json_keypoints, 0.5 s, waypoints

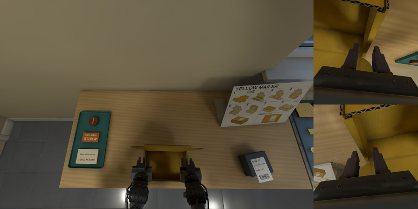R 217 -160 918, 62 -2 -79, 3 100 0, 34. L 222 69 920, 62 -2 -79, 2 100 0, 34. Base. Head 0 69. Camera 216 0 1763, 36 0 -93, 0 -100 0
{"right": {"points": [143.1, -157.9, 1012.6, 216.5, -187.3, 918.4, 217.9, -133.1, 918.2]}, "left": {"points": [148.2, 71.1, 1014.7, 222.7, 96.2, 920.2, 221.5, 42.3, 920.3]}, "base": [0.0, 0.0, 0.000], "head": [0.002, 1.200]}

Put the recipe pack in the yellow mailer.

{"right": {"points": [142.5, -159.8, 1029.9, 215.8, -189.1, 935.6, 217.0, -134.8, 935.3]}, "left": {"points": [147.4, 71.7, 1032.3, 221.8, 97.1, 937.7, 220.6, 43.1, 937.7]}, "base": [0.1, 0.1, 0.000], "head": [0.004, 1.200]}
